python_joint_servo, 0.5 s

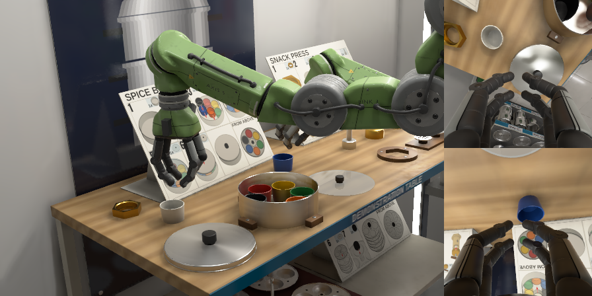R joints -19 9 34 68 138 98 82, 657 -60 84, 53 -5 -85, 9 100 0, 14, tips 18 -15 146, 18 15 147, -18 15 146, -18 -15 146. L joints 25 17 57 40 119 149 120, 550 415 144, 0 0 -100, -90 -43 0, 12, tips 18 14 147, 18 -14 147, -18 -14 146, -18 14 147. Torso joints 740. Base. Camera -314 1084 562, 70 -64 -31, -69 -72 -6
right.servo_j([-0.323, 0.159, 0.596, 1.186, 2.407, 1.705, 1.439])
right.gripper.move(0.014)
right.move_thumb(0.018, -0.015, 0.146)
right.move_index(0.018, 0.015, 0.147)
right.move_middle(-0.018, 0.015, 0.146)
right.move_ring(-0.018, -0.015, 0.146)
left.servo_j([0.435, 0.293, 0.986, 0.697, 2.081, 2.600, 2.088])
left.gripper.move(0.012)
left.move_thumb(0.018, 0.014, 0.147)
left.move_index(0.018, -0.014, 0.147)
left.move_middle(-0.018, -0.014, 0.146)
left.move_ring(-0.018, 0.014, 0.147)
torso.move(0.740)
base.move(0.000, 0.000, 0.000)

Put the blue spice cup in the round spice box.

left.gripper.move(0.126)
left.move_thumb(0.018, 0.073, 0.147)
left.move_index(0.018, -0.074, 0.146)
left.move_middle(-0.018, -0.074, 0.146)
left.move_ring(-0.018, 0.074, 0.146)
